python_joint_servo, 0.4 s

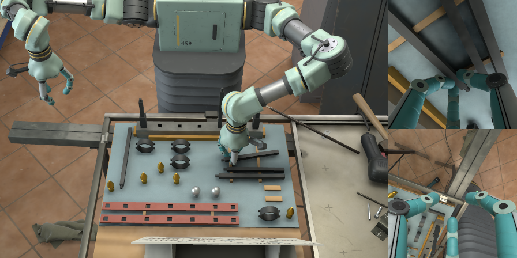R joints 141 72 -120 109 -117 130 -5, 376 -425 245, 0 0 -100, -99 10 0, 46, tips 0 -31 147, 27 16 147, -26 15 147. L joints 109 27 -121 113 -102 74 60, 444 115 47, 0 -1 -100, 100 2 0, 8, tips 0 15 144, -3 -6 141, -13 -5 146. Torso joints 386. Base. Camera 1276 21 1186, -64 -2 -77, -4 100 0
right.servo_j([2.469, 1.254, -2.094, 1.908, -2.034, 2.267, -0.090])
right.gripper.move(0.046)
right.move_thumb(0.000, -0.031, 0.147)
right.move_index(0.027, 0.016, 0.147)
right.move_middle(-0.026, 0.015, 0.147)
left.servo_j([1.903, 0.471, -2.117, 1.968, -1.788, 1.292, 1.042])
left.gripper.move(0.008)
left.move_thumb(0.000, 0.015, 0.144)
left.move_index(-0.003, -0.006, 0.141)
left.move_middle(-0.013, -0.005, 0.146)
torso.move(0.386)
base.move(0.000, 0.000, 0.000)

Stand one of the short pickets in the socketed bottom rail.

right.servo_j([2.472, 1.259, -2.097, 1.909, -2.037, 2.268, -0.095])
right.move_thumb(0.000, -0.032, 0.147)
right.move_index(0.026, 0.016, 0.147)
right.move_middle(-0.026, 0.016, 0.147)
left.servo_j([2.027, 0.541, -2.102, 1.982, -1.686, 1.361, 0.919])
left.gripper.move(0.016)
left.move_thumb(-0.001, -0.007, 0.131)
left.move_index(-0.016, 0.013, 0.125)
left.move_middle(0.019, 0.011, 0.121)
base.move(0.000, 0.000, 0.001)
